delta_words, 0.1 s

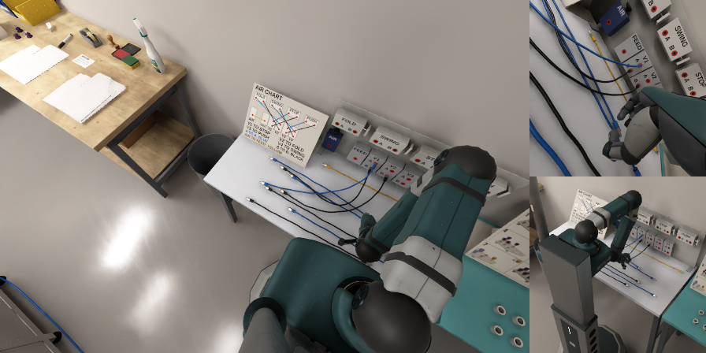R 411 934 220, 28 96 1, 35 -11 93, 12, tips 17 28 106, 18 66 107, 6 43 75. Base. Camera 1846, 0 90 44, 100 0 0

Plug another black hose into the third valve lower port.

R right 44 down 1 near 43 tipnear 5 cw 3 tipright 4t500500500i500500500m500500500 B500500500
